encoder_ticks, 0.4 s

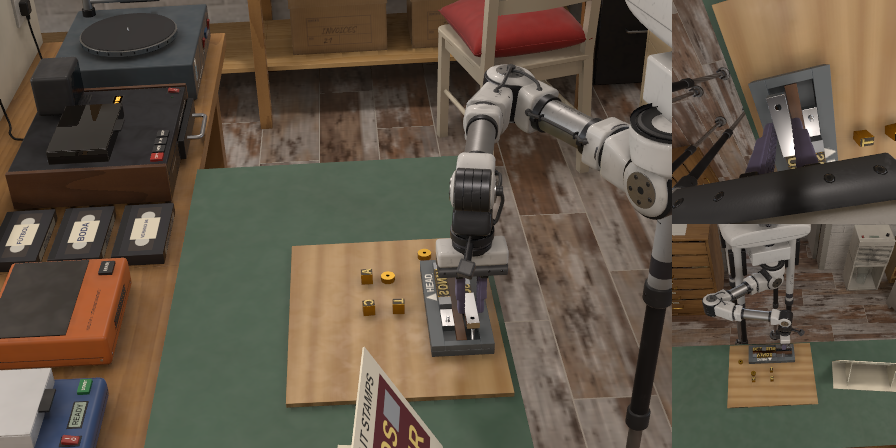R joints 75 93 -85 139 -84 92 -11, 557 -29 71, 0 -1 -100, 97 -25 0, 20. Torso joints 631. Base. Camera 1080 1266 1150, -19 -81 -55, -96 26 -5
2896,3103,1084,3626,1088,3092,1919,20,631,0,0,2048

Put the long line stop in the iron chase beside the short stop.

2895,3100,1078,3624,1087,3091,1918,0,632,0,0,2048
